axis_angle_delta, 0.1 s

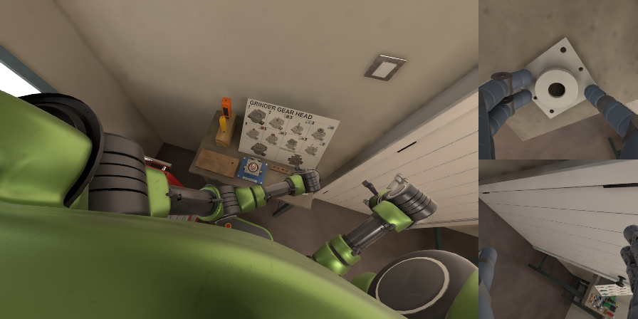R 436 -433 242, 66 -39 -64, 55 -33 77, 126, tips 0 -75 146, 12 74 147, -12 74 147. L 433 -192 26, 0 0 -100, 87 -50 0, 54, tips 0 36 146, 12 -35 146, -12 -35 147. Base. Head 20 66. Camera 89 18 918, 38 14 -91, 34 -94 0

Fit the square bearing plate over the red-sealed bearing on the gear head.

right rotation: -0.67 -0.74 0.09 0.1; index: 0.0 0.0 0.0; middle: 0.0 0.0 0.0
left position: 0.0 0.0 -0.4; rotation: -0.82 -0.34 0.47 0.2; gripper: 5.4; thumb: 0.0 0.0 0.0; index: 0.0 0.0 0.0; middle: 0.0 0.0 0.0
